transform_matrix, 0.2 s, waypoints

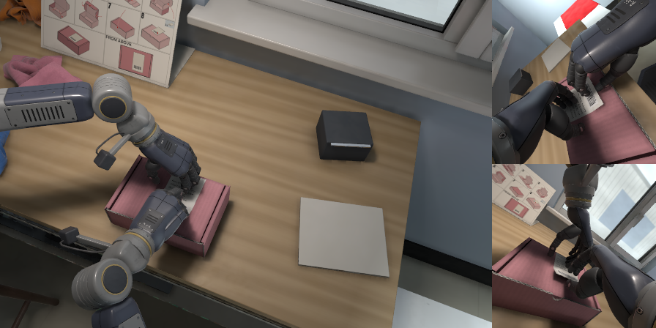R 427 14 94, 51 2 -86, 86 -7 51, 13, tips 14 32 124, 22 59 125, 6 61 125, -10 42 58, -22 40 53. L 484 44 88, -2 10 -99, -15 98 11, 44, tips 15 -16 124, 21 -75 125, 4 -76 125, -12 -78 121, -27 -80 109. Base. Camera 122 -223 807, 55 16 -82, 38 -92 8
right matrix: 0.047 0.858 0.511 0.427 0.997 -0.068 0.021 0.014 0.053 0.509 -0.859 0.094; gripper: 0.013; thumb: 0.014 0.032 0.124; index: 0.022 0.059 0.125; middle: 0.006 0.061 0.125; ring: -0.010 0.042 0.058; little: -0.022 0.040 0.053
left matrix: -0.989 -0.146 -0.016 0.484 -0.147 0.984 0.105 0.044 0.000 0.106 -0.994 0.088; gripper: 0.044; thumb: 0.015 -0.016 0.124; index: 0.021 -0.075 0.125; middle: 0.004 -0.076 0.125; ring: -0.012 -0.078 0.121; little: -0.027 -0.080 0.109
base: 0.000 0.000 0.000

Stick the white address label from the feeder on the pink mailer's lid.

right matrix: 0.041 0.884 0.465 0.419 0.998 -0.060 0.025 0.014 0.050 0.463 -0.885 0.100; gripper: 0.039; thumb: 0.015 0.014 0.123; index: 0.023 0.069 0.125; middle: 0.006 0.070 0.125; ring: -0.010 0.041 0.063; little: -0.022 0.039 0.056
left matrix: -0.989 -0.147 -0.023 0.483 -0.148 0.980 0.134 0.047 0.003 0.136 -0.991 0.075; gripper: 0.055; index: 0.020 -0.087 0.126; middle: 0.004 -0.085 0.128
